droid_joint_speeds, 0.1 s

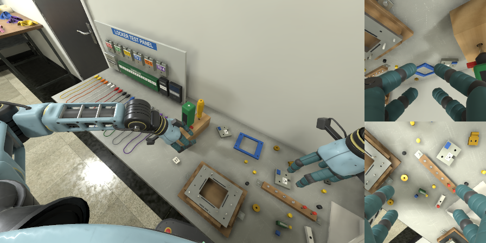R joints 83 82 -71 135 98 -99 122, 339 -276 240, 0 0 -100, 38 -93 0, 76, tips 18 -46 131, 19 46 131, -19 46 131, -19 -46 131. L joints 71 64 -86 133 -112 46 100, 409 72 159, 29 -57 -77, 89 46 0, 21, tips 19 18 131, 19 -19 131, -19 -18 131, -19 18 131. Torso joints 768. Base. Camera 129 21 613, 61 16 -78, 25 -97 0

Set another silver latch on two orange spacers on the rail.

[0.00, -0.03, -0.01, -0.03, -0.01, -0.01, 0.00, 0.32, 0.000, 0.000, 0.000, 0.000, 0.000, 0.000, 0.000, 0.000, 0.000, 0.000, 0.000, 0.000, 0.00, -0.01, 0.00, -0.03, 0.03, -0.01, -0.03, 0.81, 0.000, 0.000, 0.000, 0.000, 0.000, 0.000, 0.000, 0.000, 0.000, 0.000, 0.000, 0.000, 0.000, 0.021, 0.114, 0.29]
